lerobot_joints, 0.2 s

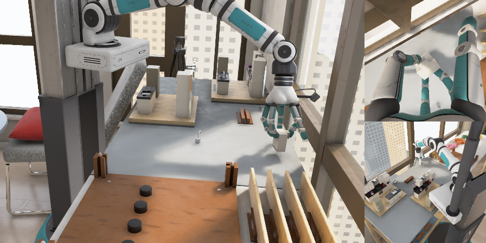R joints 5 65 54 -17 54 157, 796 -128 63, 11 -25 -96, -90 -45 1, 39, tips 0 -28 146, 101 -33 139, 16 22 147, -16 22 147, -102 -33 138. Torso joints 762. Base. Camera 880 -1241 518, -33 87 -37, 93 37 4
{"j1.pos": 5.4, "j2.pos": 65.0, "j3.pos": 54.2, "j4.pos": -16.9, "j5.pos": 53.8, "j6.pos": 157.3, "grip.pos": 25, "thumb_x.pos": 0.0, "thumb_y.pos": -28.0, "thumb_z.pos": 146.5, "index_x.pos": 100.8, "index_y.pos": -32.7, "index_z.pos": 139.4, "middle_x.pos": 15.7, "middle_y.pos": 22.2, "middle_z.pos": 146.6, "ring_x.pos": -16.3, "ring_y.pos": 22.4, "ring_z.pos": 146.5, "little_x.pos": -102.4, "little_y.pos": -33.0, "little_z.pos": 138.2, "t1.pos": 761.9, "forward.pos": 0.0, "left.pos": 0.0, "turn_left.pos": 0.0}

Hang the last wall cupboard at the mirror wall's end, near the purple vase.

{"j1.pos": 4.7, "j2.pos": 61.8, "j3.pos": 59.4, "j4.pos": -17.4, "j5.pos": 52.2, "j6.pos": 149.3, "grip.pos": 16, "thumb_x.pos": 0.0, "thumb_y.pos": -22.5, "thumb_z.pos": 144.4, "index_x.pos": 102.4, "index_y.pos": -33.1, "index_z.pos": 138.6, "middle_x.pos": 13.2, "middle_y.pos": 17.7, "middle_z.pos": 144.9, "ring_x.pos": -14.0, "ring_y.pos": 19.3, "ring_z.pos": 144.7, "little_x.pos": -102.7, "little_y.pos": -33.0, "little_z.pos": 138.4, "t1.pos": 761.9, "forward.pos": 0.0, "left.pos": -0.1, "turn_left.pos": 0.0}
